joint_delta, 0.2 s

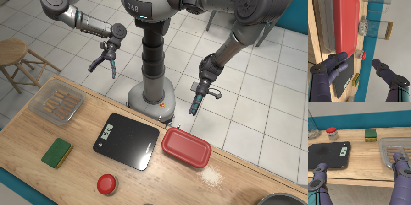R joints 92 19 52 133 0 101 34, 342 -47 140, 95 12 -29, 12 -99 0, 83, tips 0 -50 96, 8 49 97, -8 49 97. L joints 136 44 -22 131 140 -68 -16, 340 323 133, 93 1 -36, 36 0 93, 32, tips 0 22 96, 8 -21 97, -8 -21 97. Torso joints 330. Camera 601 305 657, -40 -20 -89, -44 90 0

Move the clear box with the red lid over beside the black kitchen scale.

R505501503504505500498500i500500500m500500500 L509496495504501503503501t500500500i500499500m500499500 T479
